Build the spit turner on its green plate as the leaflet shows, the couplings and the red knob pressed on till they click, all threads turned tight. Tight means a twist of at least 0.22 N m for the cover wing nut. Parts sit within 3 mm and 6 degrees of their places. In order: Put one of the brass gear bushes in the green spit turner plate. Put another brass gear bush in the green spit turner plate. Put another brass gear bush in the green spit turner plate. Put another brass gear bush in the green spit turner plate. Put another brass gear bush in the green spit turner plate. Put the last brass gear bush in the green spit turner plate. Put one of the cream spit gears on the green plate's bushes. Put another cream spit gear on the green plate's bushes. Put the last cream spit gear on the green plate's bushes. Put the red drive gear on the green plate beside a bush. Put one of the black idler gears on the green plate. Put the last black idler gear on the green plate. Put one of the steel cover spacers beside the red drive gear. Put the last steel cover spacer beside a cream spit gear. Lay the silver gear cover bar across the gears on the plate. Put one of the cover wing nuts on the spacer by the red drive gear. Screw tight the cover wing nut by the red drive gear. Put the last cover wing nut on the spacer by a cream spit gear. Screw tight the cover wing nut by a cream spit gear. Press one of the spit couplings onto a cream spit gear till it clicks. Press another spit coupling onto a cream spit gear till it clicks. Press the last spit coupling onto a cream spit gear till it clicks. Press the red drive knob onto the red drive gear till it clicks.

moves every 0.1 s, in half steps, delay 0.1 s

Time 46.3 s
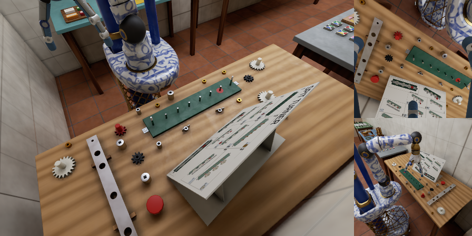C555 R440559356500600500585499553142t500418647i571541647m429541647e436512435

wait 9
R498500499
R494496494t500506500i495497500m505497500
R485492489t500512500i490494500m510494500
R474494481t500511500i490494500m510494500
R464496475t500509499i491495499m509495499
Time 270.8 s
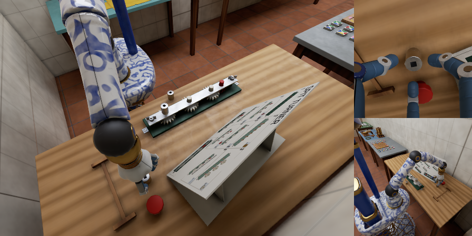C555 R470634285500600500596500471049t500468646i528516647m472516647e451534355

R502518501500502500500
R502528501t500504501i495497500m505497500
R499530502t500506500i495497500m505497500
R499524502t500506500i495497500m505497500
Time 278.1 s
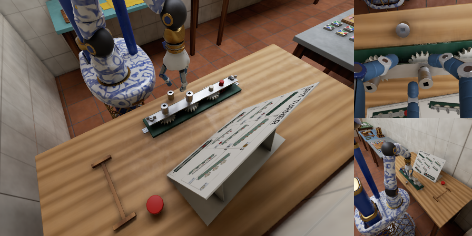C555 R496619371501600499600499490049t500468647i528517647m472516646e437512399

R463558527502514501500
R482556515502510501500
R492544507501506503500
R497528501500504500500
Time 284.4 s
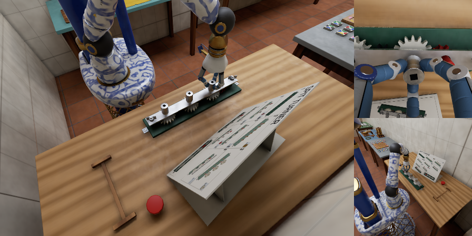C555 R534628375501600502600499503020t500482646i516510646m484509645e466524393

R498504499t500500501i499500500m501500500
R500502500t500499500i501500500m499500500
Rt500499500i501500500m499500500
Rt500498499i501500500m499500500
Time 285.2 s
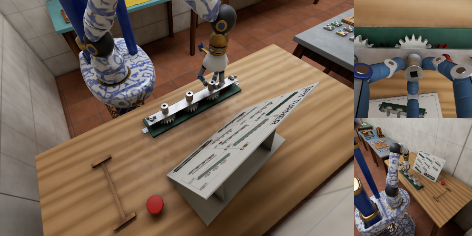C555 R533625375500600502600500503035t500474646i522513647m478513646e465524393

R469446473t500486501
R444456449500502500500t500492500
R422472427
R414486413499502502500
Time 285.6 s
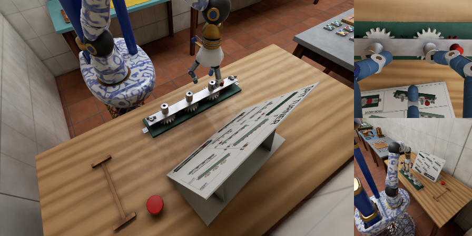C555 R524615367500600502600499502068t500458647i536521647m464521647e457519393

R414496409499502502500
R420500406499504502500
R425500402
R430500397499502502500
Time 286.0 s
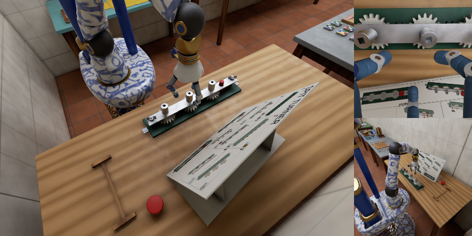C555 R506614348500600501600500500069t500457646i537521647m463521647e447516390

R436500394497502501500
R440502387497504501500
R446502386
R453504385499504502500
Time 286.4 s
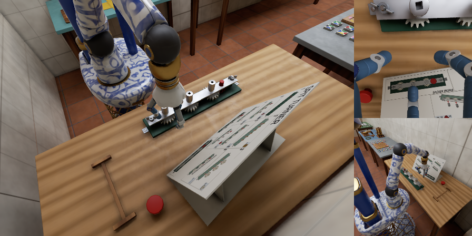C555 R492615324500600501600500498069t500457646i537521647m463521647e446517383

R459506382e521532440
R466510379498502499500
R473514378498502499500
R479520380497504501500
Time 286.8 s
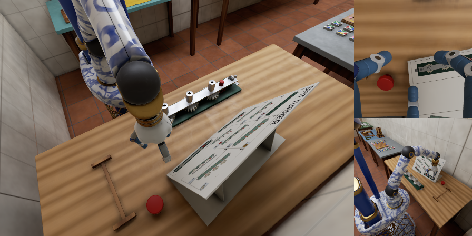C555 R483616299500600502600500496069t500457646i537521647m463521647e449524369

R484530380
R491540391497502498500
R496550403497504498500
R499554430
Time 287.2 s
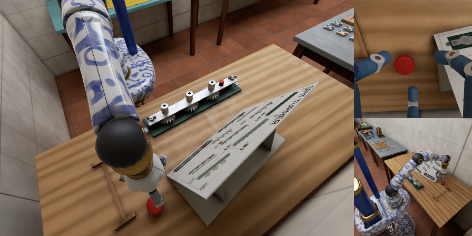C555 R479623274500600501600500494069t500457646i537521647m463521647e452540350

R502556457
R503546479
R504532493
R503516499
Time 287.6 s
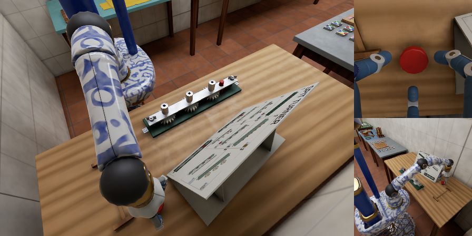C555 R479634266500600501600500493069t500457646i537521647m463521647e453553340

hold
hold
hold
R499508502t500505500i496497500m504497500
R501516503500502500500
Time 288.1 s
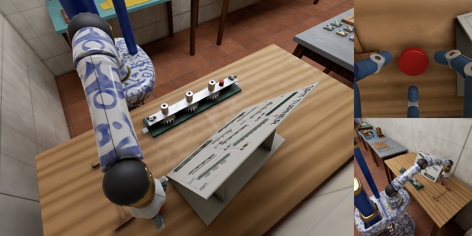C555 R479635266500600500600500493069t500457646i537521647m463521647e453553340

R502520501i495497500m504497500
R500518500t500504500i495498500m505498500
R500514500t500504500i495498500m505498500
R500508500t500504500i495497500m505498500
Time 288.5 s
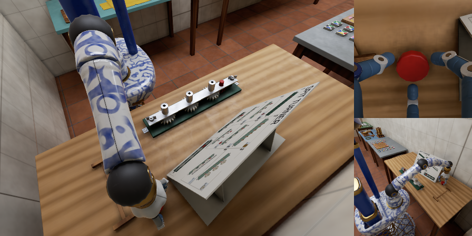C555 R479639266500600500600500492058t500463646i532518647m468518647e453554340

R500504500t500504500i495497500m505497500
Rt500504500i495497500m504497500
Rt500504500i498499500m501499500
Rt500501500i497498499m503498499
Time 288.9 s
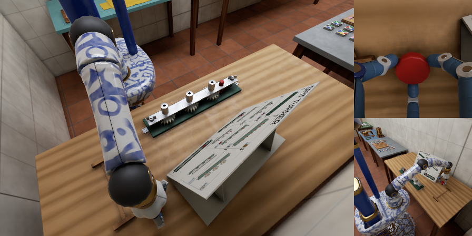C555 R479640266500600500600500492048t500467647i527515647m472516647e454555340

Rt500504498i493496497m508496497
R500498500t500508497i488493495m512493495
R500486500
R499470502m512494496
R499452509
R501436522t500508498
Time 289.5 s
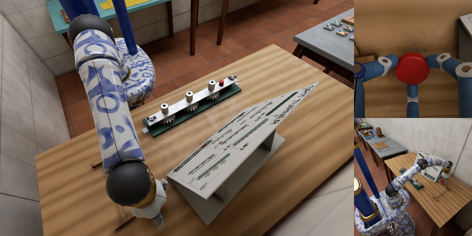C555 R479637266500600500600500492045t500468646i526514646m473515646e453553340

R507426548
R510424575
R516434597
R521448611502498501500
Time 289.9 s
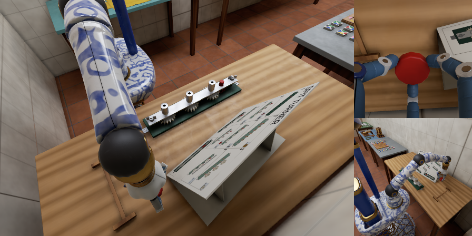C555 R480622276500600499600500492045t500468646i526514646m474515646e452540350

R526464619
R530472621
R536480622
R541486621
